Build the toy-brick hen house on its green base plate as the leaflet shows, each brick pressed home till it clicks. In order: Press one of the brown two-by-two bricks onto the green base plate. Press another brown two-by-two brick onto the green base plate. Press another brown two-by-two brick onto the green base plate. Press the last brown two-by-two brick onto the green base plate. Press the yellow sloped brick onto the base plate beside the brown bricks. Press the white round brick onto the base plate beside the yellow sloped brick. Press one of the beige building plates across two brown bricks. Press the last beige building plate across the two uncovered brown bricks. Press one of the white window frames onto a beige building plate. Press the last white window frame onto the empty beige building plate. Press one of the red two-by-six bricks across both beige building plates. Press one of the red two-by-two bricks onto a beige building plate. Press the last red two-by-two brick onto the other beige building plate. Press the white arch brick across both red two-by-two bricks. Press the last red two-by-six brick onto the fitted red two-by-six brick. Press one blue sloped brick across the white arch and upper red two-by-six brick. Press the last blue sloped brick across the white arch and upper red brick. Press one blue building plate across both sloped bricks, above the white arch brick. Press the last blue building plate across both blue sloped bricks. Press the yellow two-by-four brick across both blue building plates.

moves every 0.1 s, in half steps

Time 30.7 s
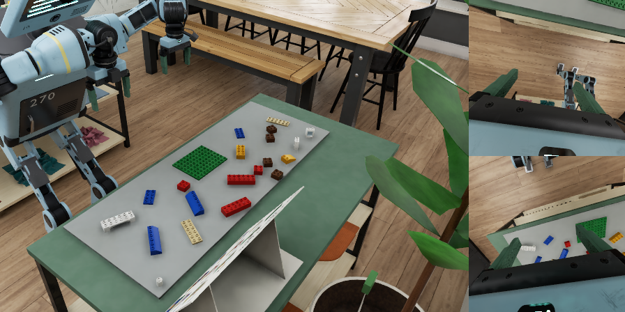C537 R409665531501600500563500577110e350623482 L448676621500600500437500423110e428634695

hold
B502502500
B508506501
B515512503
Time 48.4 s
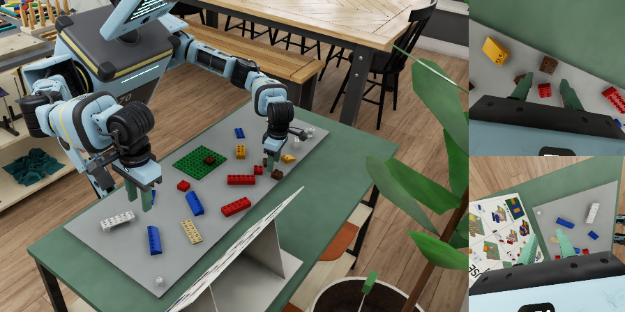C537 R451665419500600500423500564039e390633460 L542722530499600500458500409055e514670603

L521510492
L512508497
hold
hold
hold
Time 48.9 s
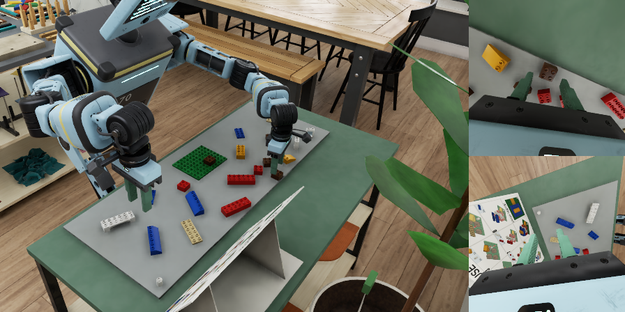C537 R451665419500600500423500564039e390633460 L544724530500600500458500409055e513670600

hold
hold
L500502498500504500500
L502502498500508500500
L502508496500514500500
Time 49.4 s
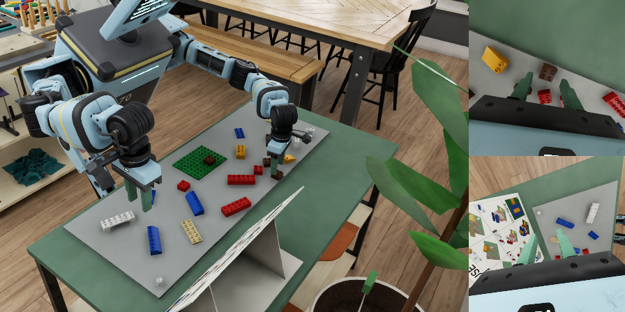C537 R451665419500600500423500564039e390633460 L544724529500600500455500411055e513670600

L504512496500520500500
L504520498500520500500e497500492
L502524498500516500486
L502522500
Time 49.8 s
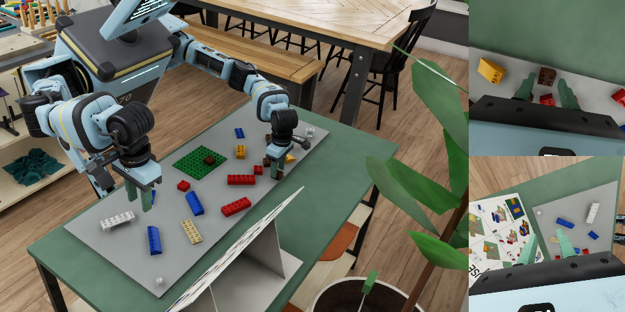C537 R451665419500600500423500564039e390633460 L545728529500600500443500418041e512671599

L500518500
L500512500
hold
L500502500
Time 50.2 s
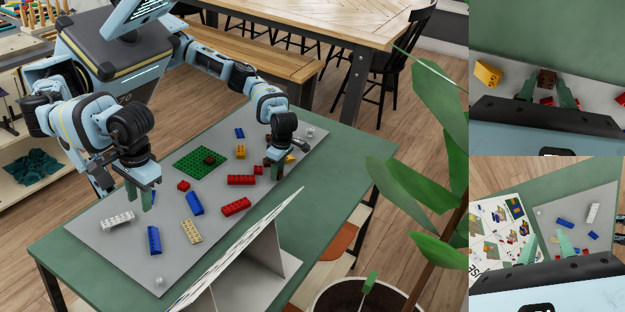C537 R451665419500600500423500564039e390633460 L545730529500600500443500418041e512672598

L500502500500500500460
hold
hold
L500500500
L500498500
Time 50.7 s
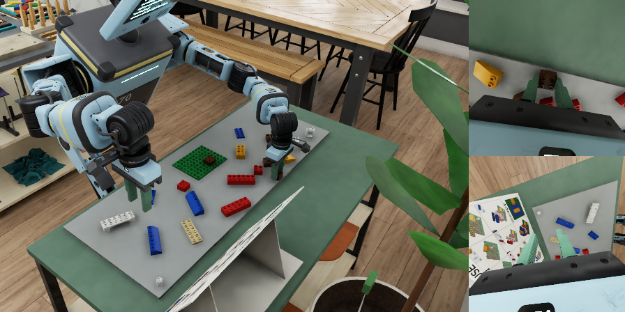C537 R451665419500600500423500564039e390633460 L545731529500600500443500418031e512672598

L500488500
L496476500
L482460501
L464450501500502500500
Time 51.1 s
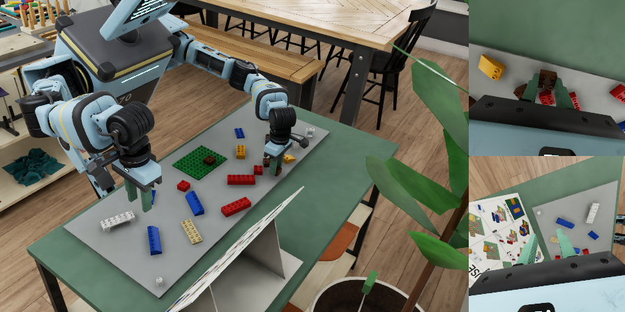C537 R451665419500600500423500564039e390633460 L542724529500600500443500418031e513671600

L438450503
L414462505
L400474504500502500500e512498523
L394484504e507500514
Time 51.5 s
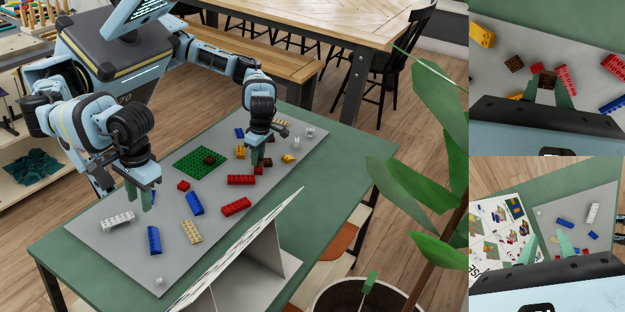C537 R451665419500600500423500564039e390633460 L524717529501600499442500419031e516669606

L394492504500502502500
L394498504
L392502504500502502500
L392506504
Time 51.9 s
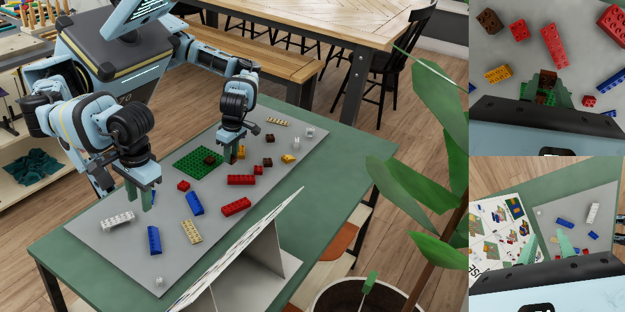C537 R451665419500600500423500564039e390633460 L501716530500600499441500419031e516672606

L394510504502502502500
L398516504e484512475
L412522505500502500500
L428528503
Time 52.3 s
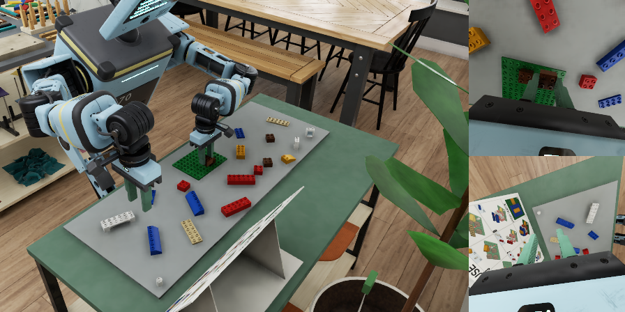C537 R451665419500600500423500564039e390633460 L481720531500600500440500420031e513675601

L452532502500502502500
L472528500
L488522501
L496514500
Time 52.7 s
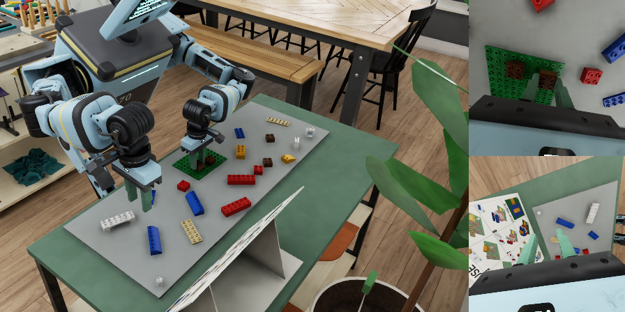C537 R451665419500600500423500564039e390633460 L475726531500600500440500420031e510679599

hold
hold
hold
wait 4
L500506500
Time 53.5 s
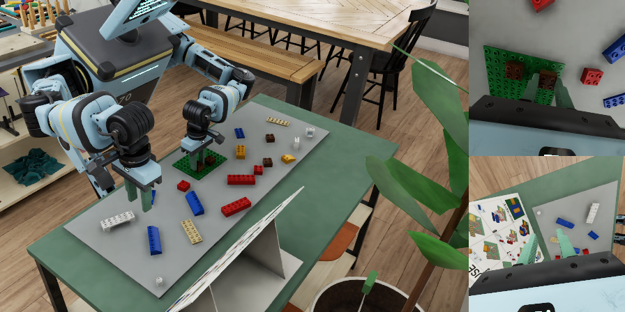C537 R451665419500600500423500564039e390633460 L475726531500600500439500420031e510680599

L498510502500502500500
L498510502
L500508500
L500512500
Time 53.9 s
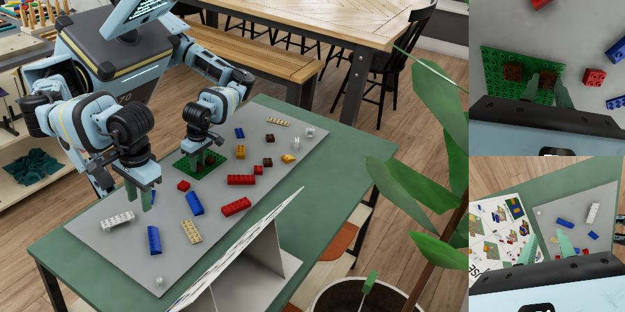C537 R451665419500600500423500564039e390633460 L475728531500600500439500421031e510681600

L500514500
L500518500
L500524500
L500520500502500502500
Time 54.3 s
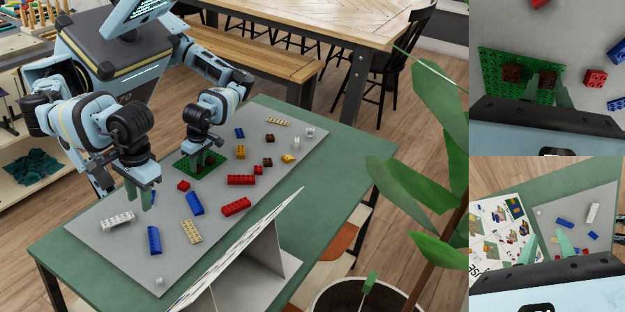C537 R451665419500600500423500564039e390633460 L475729531500600500439500421031e510681600

hold
L500512500
L500504500
L500502500
hold
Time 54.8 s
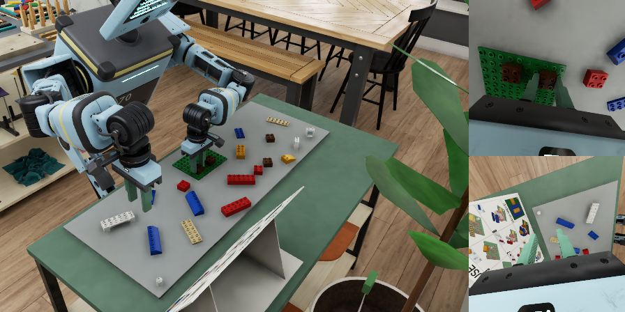C537 R451665419500600500423500564039e390633460 L475729531499600500439500421031e510681600

L500502500500500500500
hold
L500502500500500500513
hold
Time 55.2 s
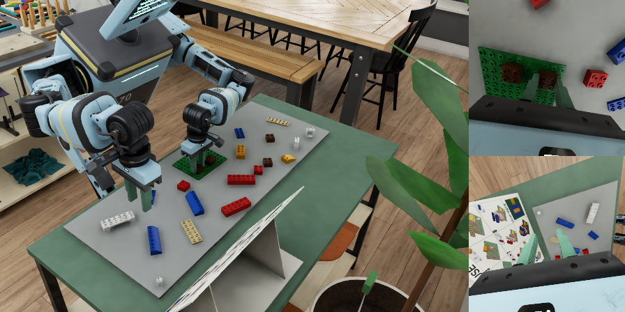C537 R451665419500600500423500564039e390633460 L475729531499600500439500421032e510681600

hold
hold
L500498500
L500488500
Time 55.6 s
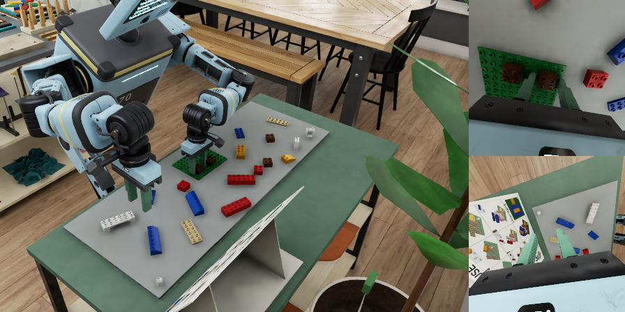C537 R451665419500600500423500564039e390633460 L475729531499600500439500421044e510682600

L500474500
L506462502500498500500
L516458503500494500511
L541470509500486500500e517478519
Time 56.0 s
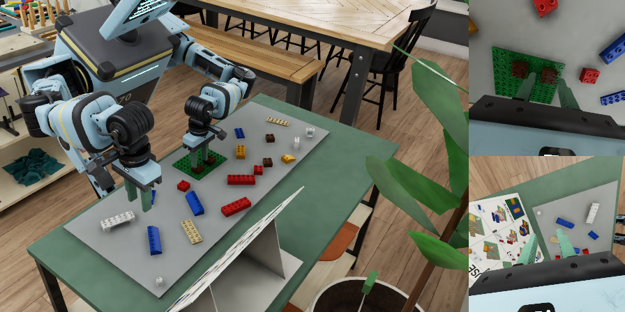C537 R451665419500600500423500564039e390633460 L477721532499600500441500419052e511678600

L567484515500476500500
L592494521500468500500
L604498524500464500500
L610500526500462500500
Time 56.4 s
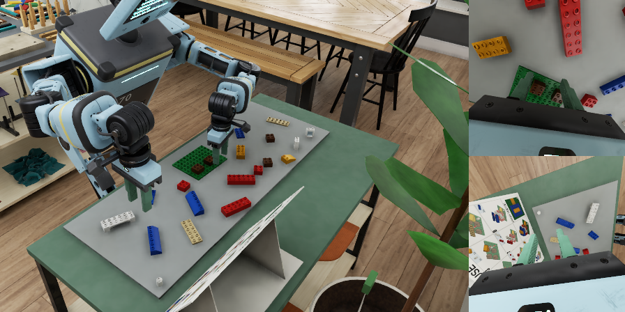C537 R451665419500600500423500564039e390633460 L497720537499600500462499407055e516676609

L610502526500460500500
L610502524500460498500
L610504524502460498500e512486531
L606506524502464498500
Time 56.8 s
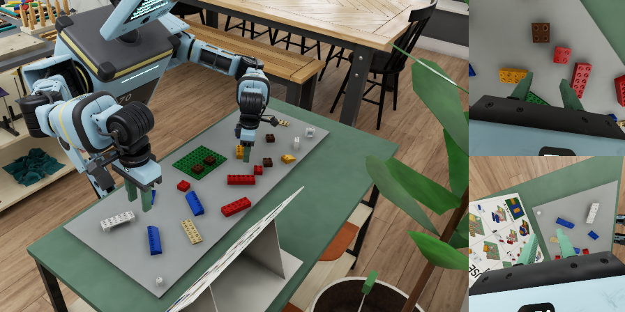C537 R451665419500600500423500564039e390633460 L518720541499600500488500401055e519675618

L598506523500466498500
L575508516500472500500
L555510512500480500500
L533510506500490498500
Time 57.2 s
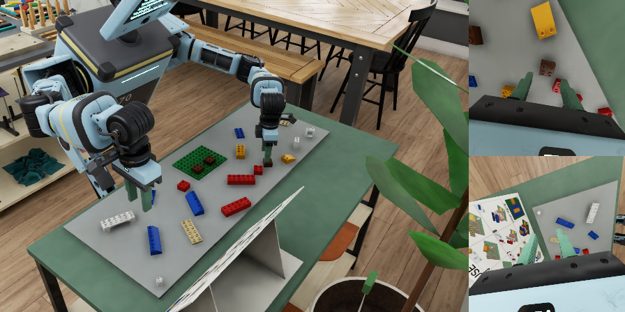C537 R451665419500600500423500564039e390633460 L536722546499600500510500400055e520674620

L518508505500494498500
hold
L502502500
hold
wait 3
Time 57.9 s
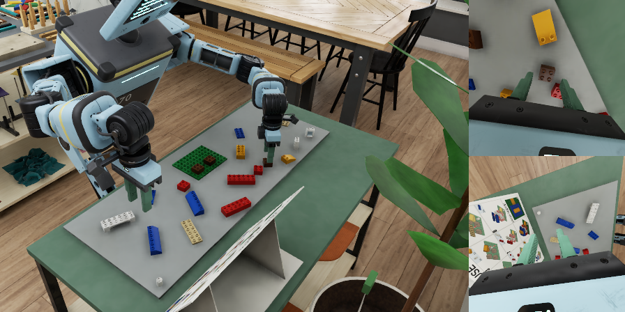C537 R451665419500600500423500564039e390633460 L538723546500600500511500401055e520674621

hold
L498500500
hold
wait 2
L500506500
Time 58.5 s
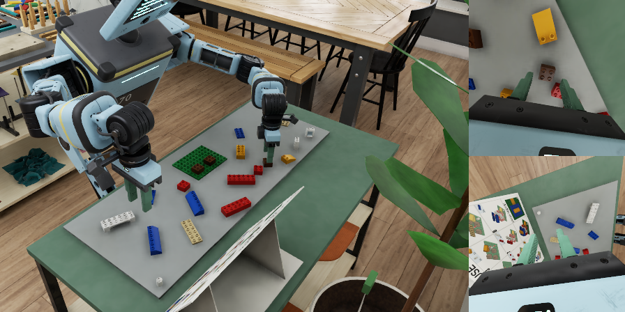C537 R451665419500600500423500564039e390633460 L537723546500600500511500401055e520674621

L500514500
L498522500
L498526500500502500486
L498526500
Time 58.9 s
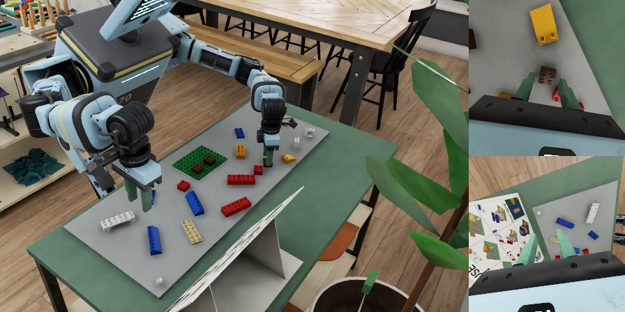C537 R451665419500600500423500564039e390633460 L537728546500600500510500401041e519676621

L500520500
L500512500
L500506500
hold
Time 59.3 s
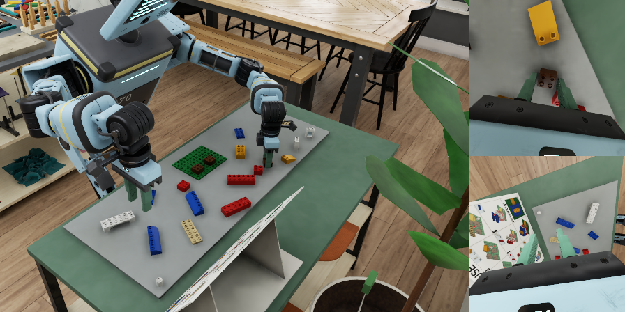C537 R451665419500600500423500564039e390633460 L537730546500600500510500401041e519678621

L500500500500500500460
hold
hold
hold
hold
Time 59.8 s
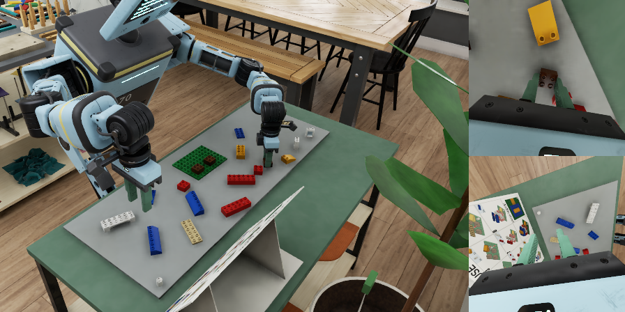C537 R451665419500600500423500564039e390633460 L537730546500600500510500401031e519678621

L500490500
L500476500
L496462500
L488454501500504500500e506474506
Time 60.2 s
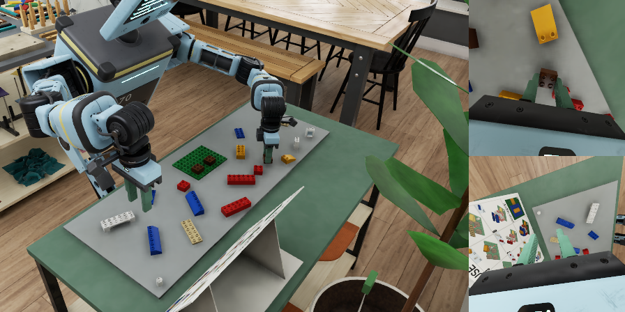C537 R451665419500600500423500564039e390633460 L536725546500600500510500401031e520676621

L466458505500512500500
L438470509500520500500
L415482513500528500500
L401488512500532502500
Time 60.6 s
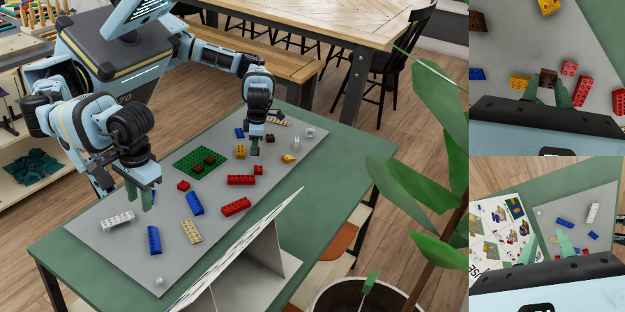C537 R451665419500600500423500564039e390633460 L522719548501600499493500400031e521674624

L395494512500536502500
L393498514500536502500e498504498
L393500514502536502500
L395500512500536502500
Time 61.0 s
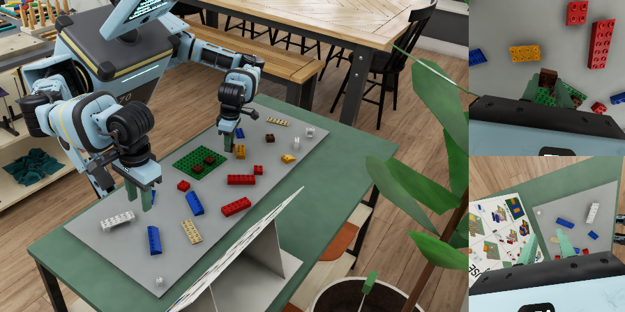C537 R451665419500600500423500564039e390633460 L499718550500600500467500406031e520675624

L395508512500536500500
L397510514500534500500
L409516511500530502500
L423520510500524502500e488514471
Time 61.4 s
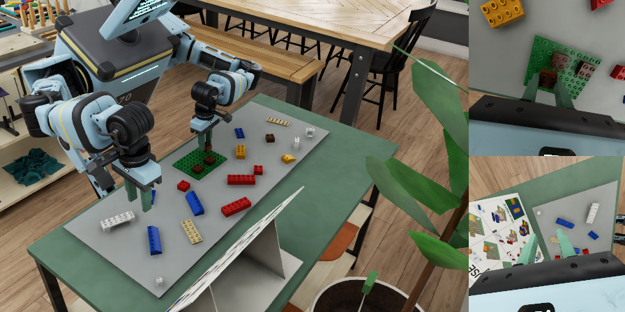C537 R451665419500600500423500564039e390633460 L478721553500600500445500416031e518679619

L446524506500518500500e490512479
L468524502500512500500e493512486
L484520501
L494514502
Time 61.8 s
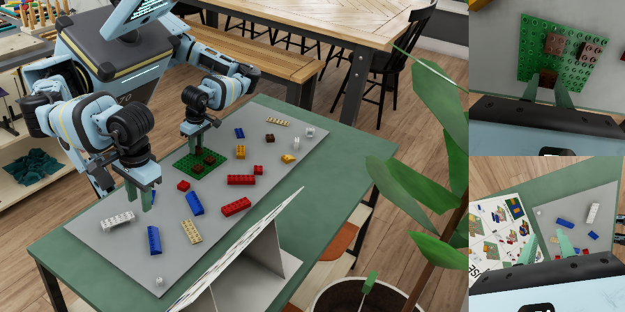C537 R451665419500600500423500564039e390634460 L472725554500600500440500420031e517681615

hold
L500502500
hold
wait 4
L498504502
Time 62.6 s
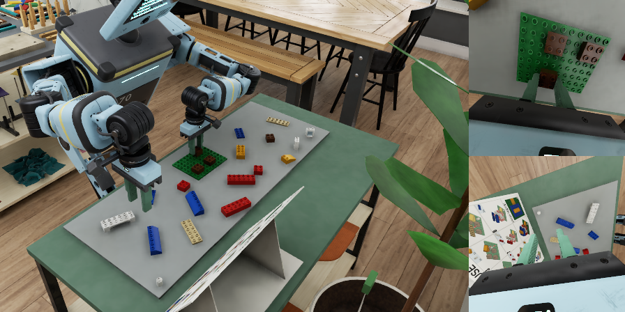C537 R451665419500600500423500564039e390633460 L472726554500600500440500420031e517682616

L496508504
L498510502
L500508500
L500510500
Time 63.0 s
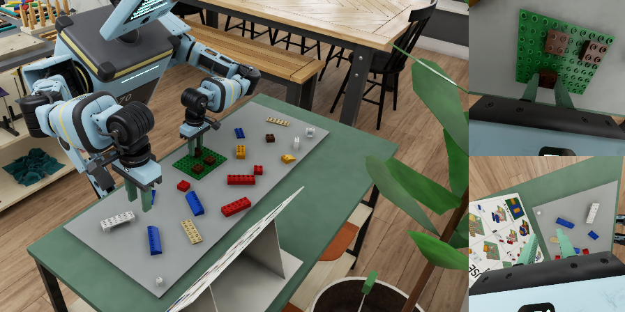C537 R451665419500600500423500564039e390633460 L471728554500600500440500420031e516683616

L500514500
L500520500
L500526500
hold
hold
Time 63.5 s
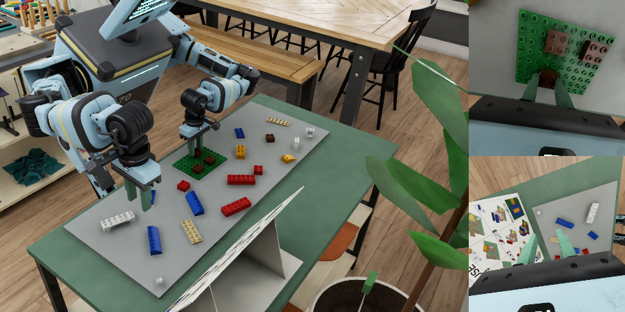C537 R451665419500600500423500564039e390633460 L471728554501600500440500420031e516683616

L500518502
L500510502
hold
hold
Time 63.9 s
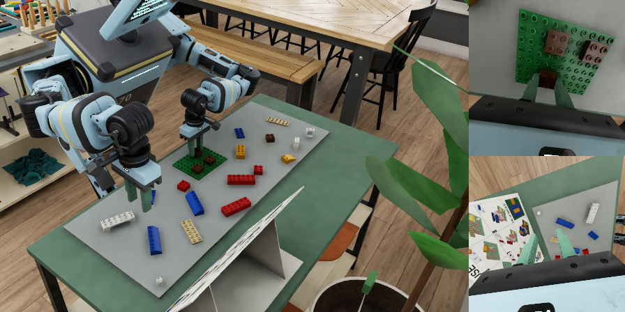C537 R451665419500600500423500564039e390634460 L471728554500600500440500420031e516683616

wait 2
L500512500
L500516500
L500524502
L500534502
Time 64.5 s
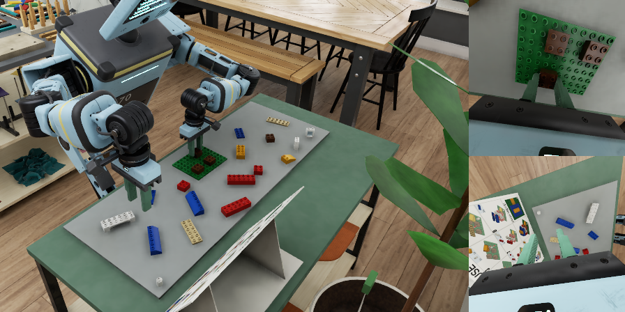C537 R451665419500600500423500564039e390633460 L471728554500600500440500420031e516683616

hold
hold
L500514502
L500504502
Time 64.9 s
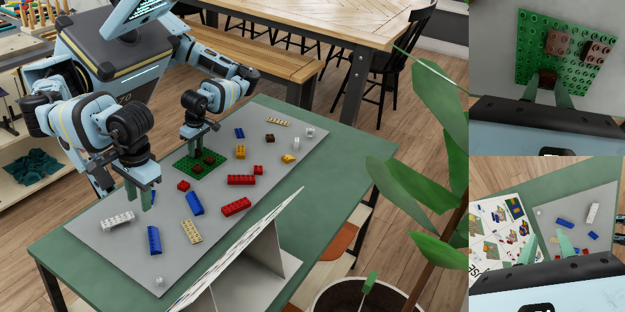C537 R451665419500600500423500564039e390633460 L471729554500600499440500420031e516684616

L500502502
hold
hold
hold
R510502493 L500502500500500502513
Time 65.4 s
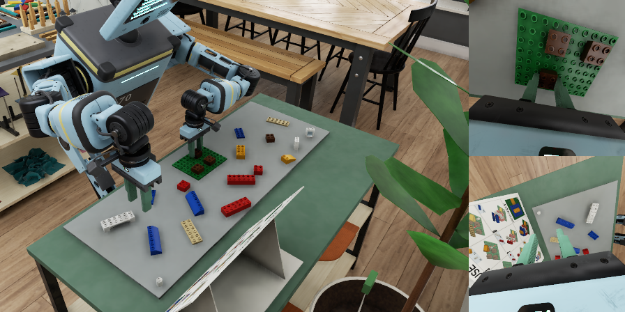C537 R451665419500600500423500564039e390633460 L472729554500600499440500420031e516684616

R517508487
R523532486
R523560484 L500498500
R519586485 L498490500
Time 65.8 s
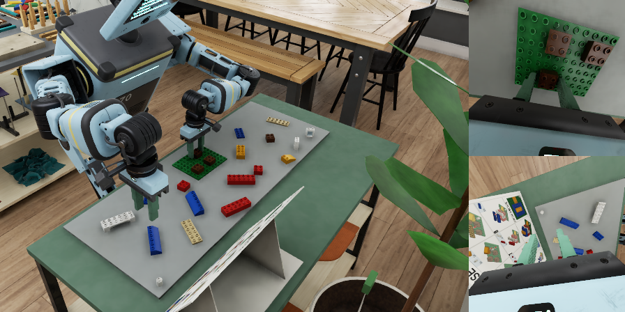C537 R455671416500600500423500564039e397637461 L472730554499600500440499420044e516684617

R513600487 L500478500
R509606491 L502464500
R508608495e489546491 L508458503500502500511
R504608498e493546490 L527466512500508498500
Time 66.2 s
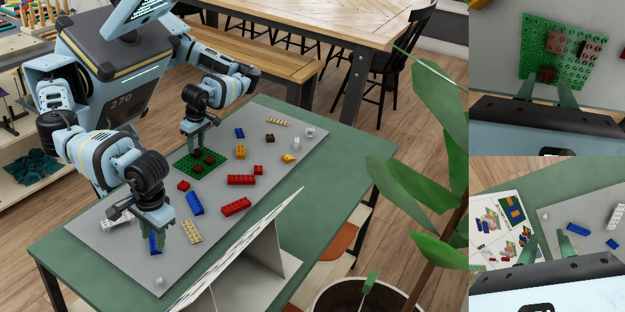C537 R458694414500600500423500564039e396647459 L472723555500600499439499421049e517681616

R502608498e496546494 L550480520500516500500
R502602498 L573490531502522500500
R502590500 L587494537502528500500
R500570500 L594498543500530500500
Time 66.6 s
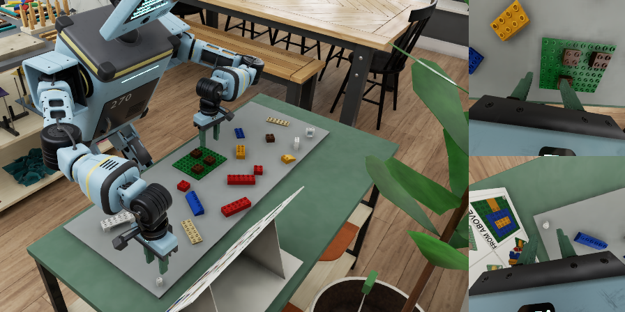C537 R459715413500600500423499564039e396657458 L486720561500600500427500431055e521677629

R500550500 L596502543500530500500e510478583
R500530500 L596502543500530500500
R500518500 L596502543500530500500
R500508500 L596502543500530500500
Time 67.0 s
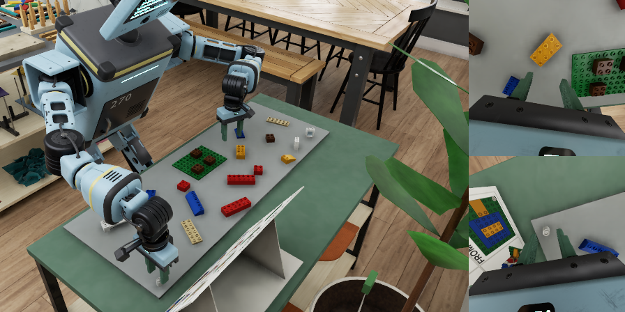C537 R458723413500600500423500564039e397661458 L507720570499600499414499449055e522673645

L596502543502532500500
L595502541500532500500
L595504541500530498500
L587506539500528498500
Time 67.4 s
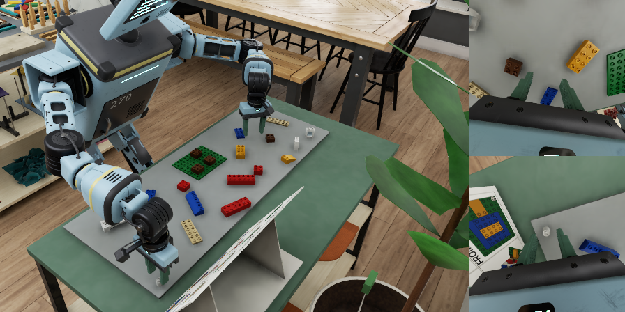C537 R459723413500600500423500564039e397661458 L527720579499600500405499470055e521671656

L577506534500526500500e498488520
L558506526500520500500
L544506519500514498500
L525508510502508498500
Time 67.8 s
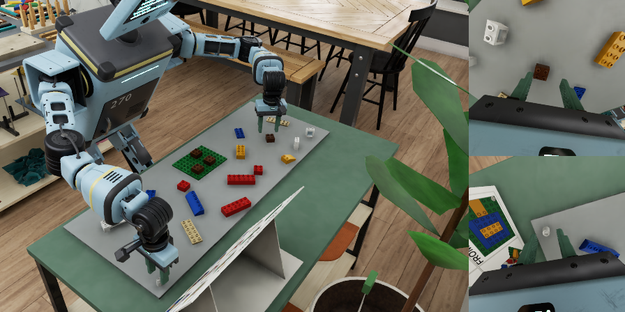C537 R459723413500600500423500564039e397661458 L541722585500600500401499484055e520669660

L514508505
L506506502500502500500
hold
hold
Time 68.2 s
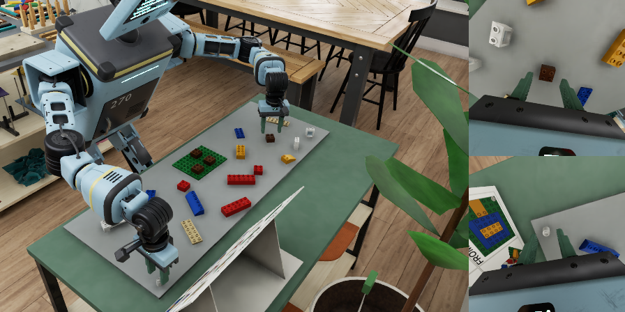C537 R459723413500600500423500564039e397661458 L543723586500600500401500486055e520670659

hold
hold
L500508500
L500516500
L498524500
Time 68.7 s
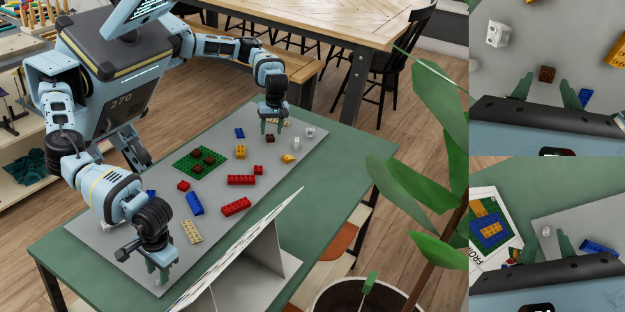C537 R459723413500600500423500564039e397661458 L543725586500600500401500486055e520670659

L500528500500500500486
L500526502
L500520500
L500512500
